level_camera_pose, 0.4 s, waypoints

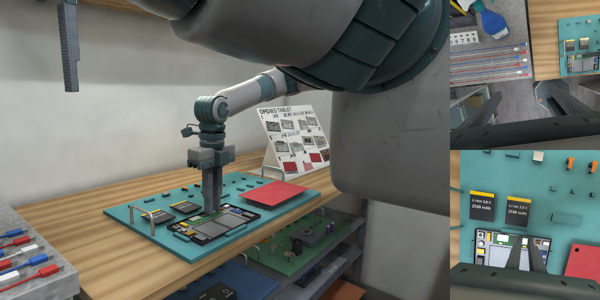R -32 312 778, 0 100 0, 68 0 73, 17. L -270 -4 411, 0 100 0, 66 0 75, 128. Base. Camera 345, 0 20 98, 100 0 0
R492578444500600500568500573017 L433499353500600500566500575128 B500500500

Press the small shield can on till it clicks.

R492577444500600500568500573017 L432499353500600500566500575128
